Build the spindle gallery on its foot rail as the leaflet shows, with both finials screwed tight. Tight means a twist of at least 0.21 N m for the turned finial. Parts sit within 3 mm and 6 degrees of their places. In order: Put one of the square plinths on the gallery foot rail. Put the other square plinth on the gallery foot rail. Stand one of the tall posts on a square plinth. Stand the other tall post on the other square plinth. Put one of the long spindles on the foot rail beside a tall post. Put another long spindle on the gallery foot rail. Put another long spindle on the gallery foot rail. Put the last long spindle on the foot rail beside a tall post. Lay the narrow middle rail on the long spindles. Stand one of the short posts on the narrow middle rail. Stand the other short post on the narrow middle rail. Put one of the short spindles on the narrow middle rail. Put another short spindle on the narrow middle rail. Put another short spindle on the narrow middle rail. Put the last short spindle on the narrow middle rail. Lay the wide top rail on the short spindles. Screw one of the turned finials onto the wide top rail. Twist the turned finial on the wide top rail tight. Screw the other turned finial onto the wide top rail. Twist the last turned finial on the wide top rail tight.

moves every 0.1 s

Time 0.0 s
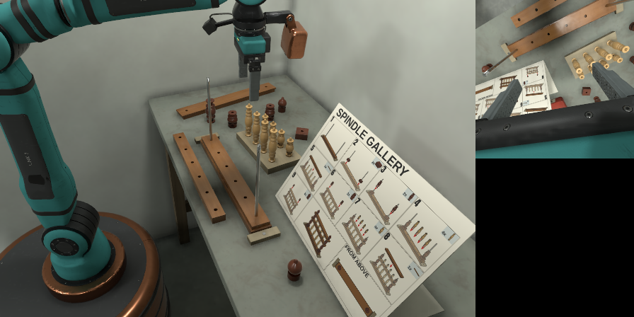C537 R507603453500600500482500598110

R499499500
R500495502500499500500
R502490505500497501495
R507494511500494502500
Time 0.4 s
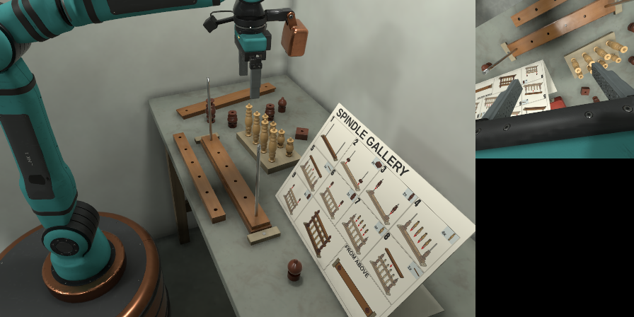C537 R508601454500600500480500598105

R513506519499490503489
R521522528498485505500
R527536537498480506493
R531545543497476507500
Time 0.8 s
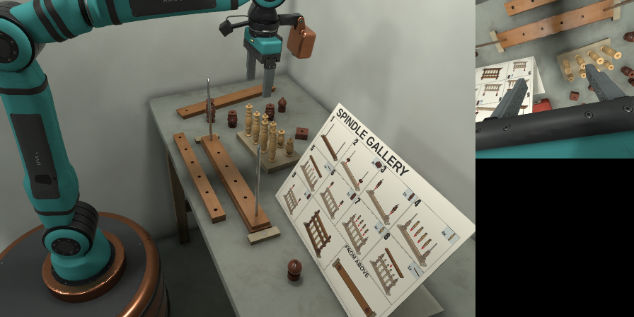C537 R515609463494600497463500593091

R534549547497474507493
R535550548496473507500
R536551548496473507493
R536551548495473506500
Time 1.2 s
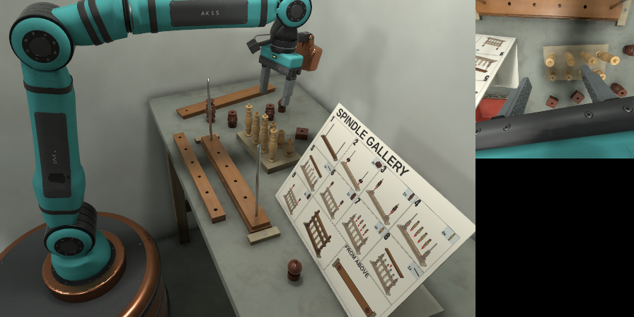C537 R527625478488599490437500578077

R536552548495473506493
R536551547494473506500
R537551547494473505493
R538551547494473504500
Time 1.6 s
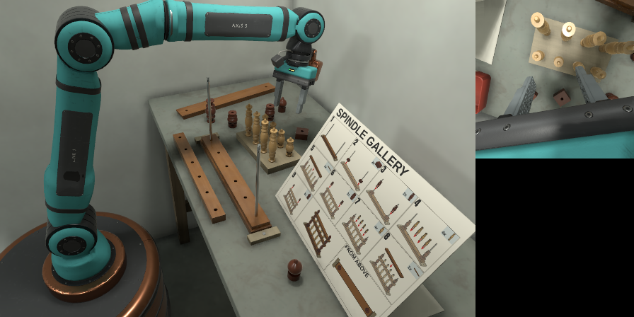C537 R539642494486597479416500555063

R538551547493473504495
R536550545493475503500
R535547542493476503500
R527541533495481502500
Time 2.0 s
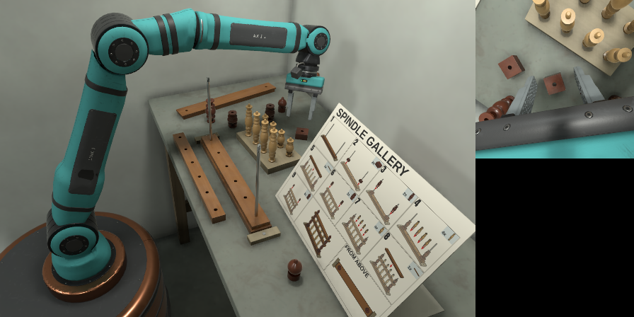C537 R551659508490594468404500529058

R518535522497487501500
R509524511
R503513504500497499503
hold
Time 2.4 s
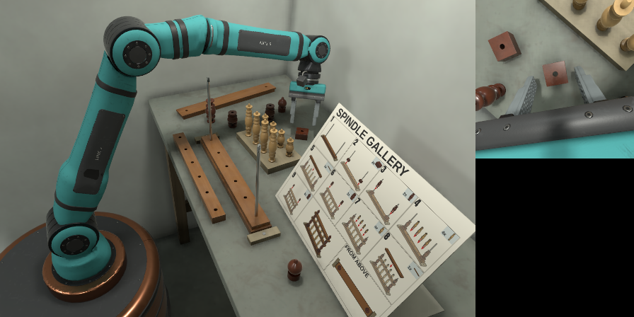C537 R554667513492593465402500521061

R500500499500500500497
R499499499500500500500
hold
hold
hold
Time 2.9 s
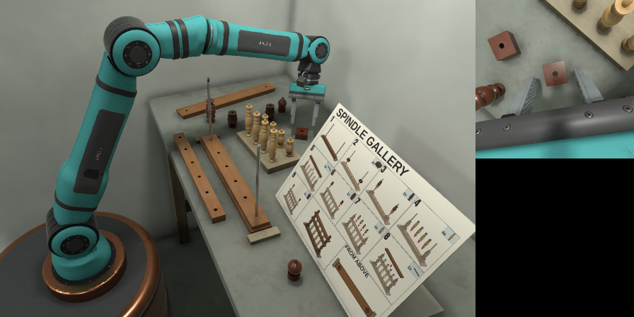C537 R554667513493593465402500521057

hold
hold
R499498498
R499497498
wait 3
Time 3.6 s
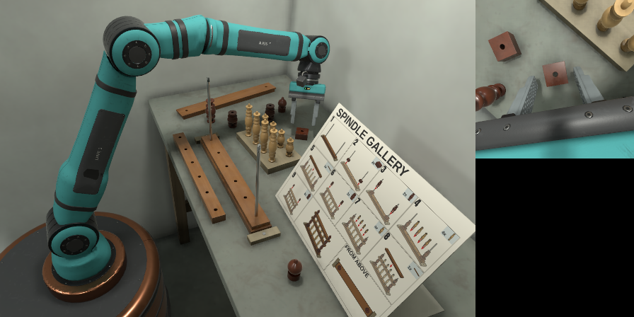C537 R554666512493593465402500521057

R500510499500501500500
R500521498500502500500
R500529498
R500528498
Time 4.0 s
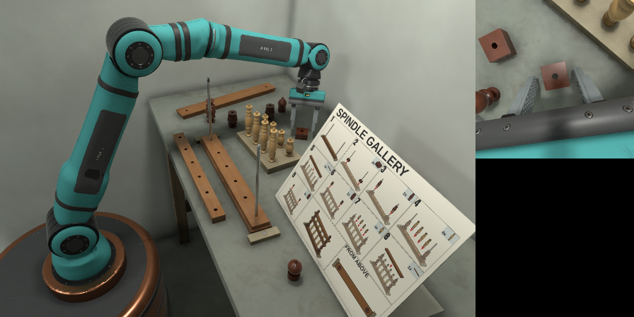C537 R555673512492593465403500523057

R499519499
hold
hold
hold
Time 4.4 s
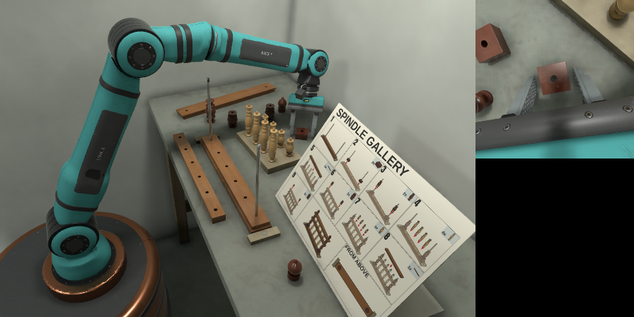C537 R554677512492593465403500523057

R499499499500500500460
R499498499500500500460
R500498499500500500460
R500498499500500500490
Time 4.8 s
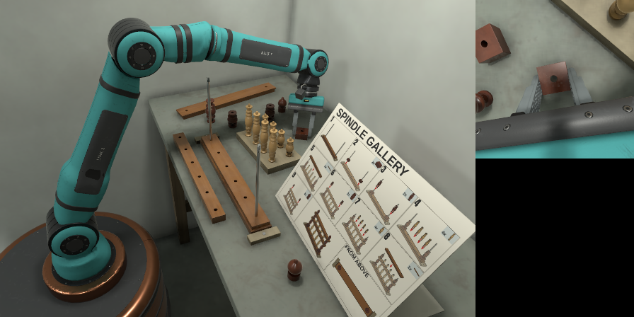C537 R555677512492593465403500523039

R500499499500500500490
R499499499500500500490
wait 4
R499487499501503500500
R498474499501508499500
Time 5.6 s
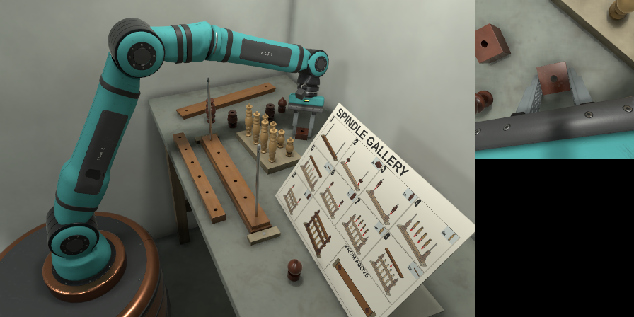C537 R554677512491593465403500523039

R496455500502518499500
R494442500503529499500
R490433499503538498500
R486430498503543498500
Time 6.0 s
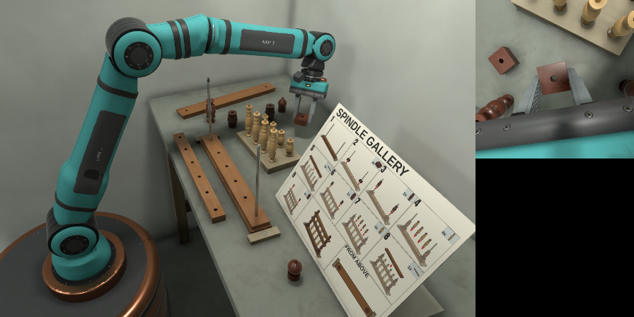C537 R553661512484594471413500548039

R480431497503545498500
R476433496502546499500
R471437494502546499500
R466441493501546499500
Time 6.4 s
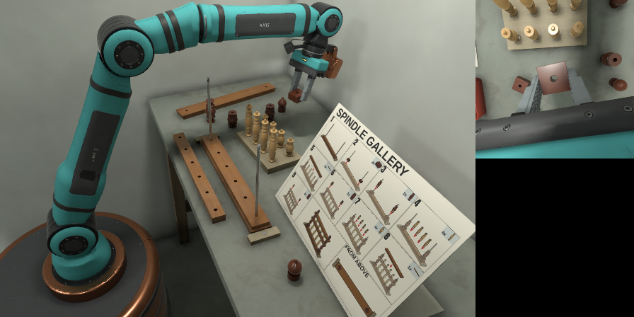C537 R546639511475596484448500585039

R459447491500546499500
R454451490500546500500
R447458488500546501500
R441463486500546502500
